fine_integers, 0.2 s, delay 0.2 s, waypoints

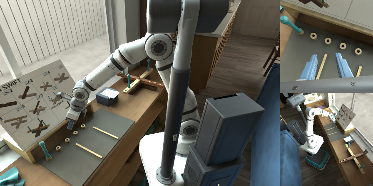R 228 535 162, 14 39 -91, 94 -33 0, 38. Base. Camera -459 363 773, 80 -20 -57, -25 -97 -1
22777,53523,16201,-23244,-16481,-5117,3788,0,0,0

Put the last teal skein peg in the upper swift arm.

17032,61220,12701,-21681,-18069,-4795,3788,-25,6,11
